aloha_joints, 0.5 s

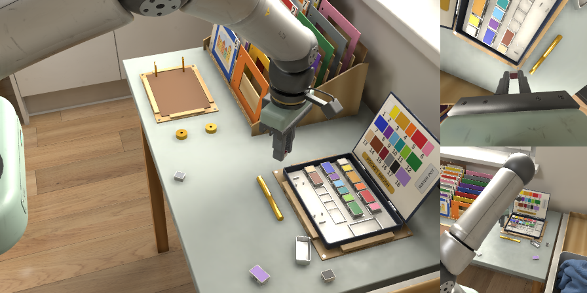R joints 26 59 40 93 -49 47 -90, 601 16 56, 0 0 -100, -81 -59 0, 18. Torso joints 541. Base. Camera 265 -644 726, 23 71 -67, 95 -30 0
[0.452, 1.022, 0.705, 1.627, -0.849, 0.826, -1.578, 0.17, 0.541, 0.000, 0.000, 0.000]

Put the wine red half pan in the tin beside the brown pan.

[0.483, 1.063, 0.646, 1.466, -0.752, 0.873, -1.439, 0.15, 0.541, 0.000, 0.000, 0.000]
